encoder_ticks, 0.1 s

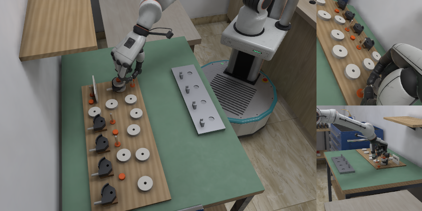R joints 23 38 74 14 33 -41, 813 -251 65, 9 -1 -100, 99 -12 10, 0, tips 24 53 154, 26 78 156, 9 61 97, -14 57 87, -30 57 78. Torso joints 384. Base. Camera 1399 279 827, -53 -36 -77, -55 83 -1
2311,2480,2887,2212,2428,1582,0,24,53,154,26,78,156,9,61,97,-14,57,87,-30,57,78,384,0,0,2048

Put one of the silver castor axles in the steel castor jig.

2303,2431,2911,2161,2445,1641,0,25,55,153,26,76,155,9,62,93,-14,58,84,-30,58,76,384,0,0,2048
